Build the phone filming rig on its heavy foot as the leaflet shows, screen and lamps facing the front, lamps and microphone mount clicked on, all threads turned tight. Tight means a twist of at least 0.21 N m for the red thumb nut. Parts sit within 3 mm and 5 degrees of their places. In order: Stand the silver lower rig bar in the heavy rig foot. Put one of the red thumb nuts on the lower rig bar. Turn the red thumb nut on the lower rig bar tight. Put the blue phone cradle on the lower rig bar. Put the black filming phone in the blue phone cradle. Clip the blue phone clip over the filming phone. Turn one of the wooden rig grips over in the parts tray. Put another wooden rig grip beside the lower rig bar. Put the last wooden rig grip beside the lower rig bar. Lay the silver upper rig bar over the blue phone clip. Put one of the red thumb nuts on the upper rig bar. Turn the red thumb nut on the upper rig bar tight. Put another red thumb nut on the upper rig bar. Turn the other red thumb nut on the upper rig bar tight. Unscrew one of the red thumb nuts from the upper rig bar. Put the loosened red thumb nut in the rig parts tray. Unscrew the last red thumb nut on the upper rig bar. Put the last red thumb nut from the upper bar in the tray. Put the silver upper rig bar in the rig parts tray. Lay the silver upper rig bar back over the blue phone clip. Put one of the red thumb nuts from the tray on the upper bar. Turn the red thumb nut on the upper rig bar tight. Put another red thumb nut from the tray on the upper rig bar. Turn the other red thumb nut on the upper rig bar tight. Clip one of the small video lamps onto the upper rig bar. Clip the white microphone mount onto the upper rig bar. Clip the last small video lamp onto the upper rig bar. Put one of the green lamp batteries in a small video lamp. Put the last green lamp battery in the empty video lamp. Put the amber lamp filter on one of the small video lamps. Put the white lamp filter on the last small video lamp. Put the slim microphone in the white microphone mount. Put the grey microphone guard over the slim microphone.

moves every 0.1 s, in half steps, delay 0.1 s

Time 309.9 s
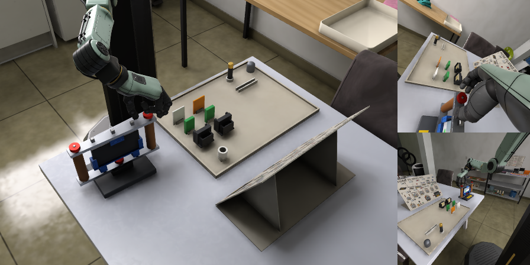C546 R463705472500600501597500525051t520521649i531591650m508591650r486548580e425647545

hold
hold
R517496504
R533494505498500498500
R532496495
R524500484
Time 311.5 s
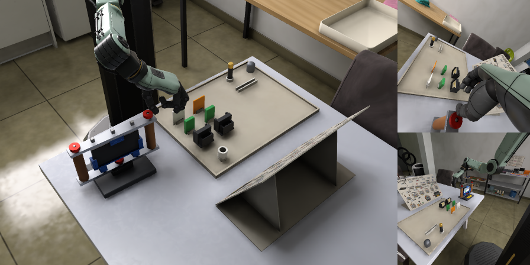C546 R474705477500600499597500526041t519531647i531591650m508591650r486548580e429649549

R469504495t502489502
R473502482t499488501
R482500474t496492501
R494498471t494495500
R506500471t494499500
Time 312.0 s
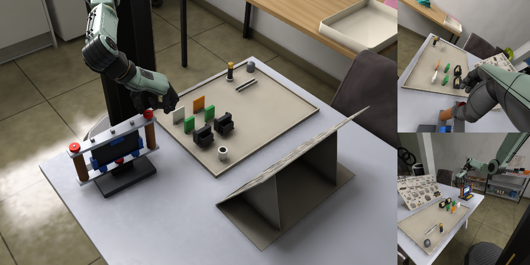C546 R467705476500600500597500525053t525519649i531591650m508591650r486548580e427649548

R516500475t496501500
R524500484t497503500
R526500496t499505500
R526500508
R523500517t502505499
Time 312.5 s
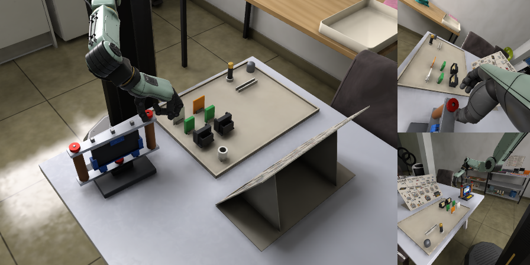C546 R472705470500600500597500525054t516517649i531591650m508591650r486548580e429646542

R516500526t505505500
R505500532t506503500
R493500531t507500500
R480502527t507496501
R470502517t506493501
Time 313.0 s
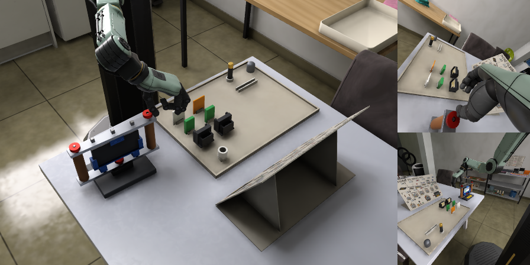C546 R476705476500600500597500526043t517529648i531591650m508591650r486548580e429648547

R466502505t503490501
R469502493t499489501
R475502482t496492501
R484502474t495495501
R494500471t494498500
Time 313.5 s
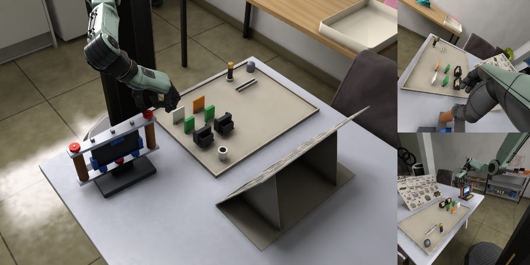C546 R468705477500600500597500525053t525519649i531591650m508591650r486548580e427649549

R506500473t495501500
R514500476t497503500
R522500485t498504500
R528498496t499505499
R528498508t501505499
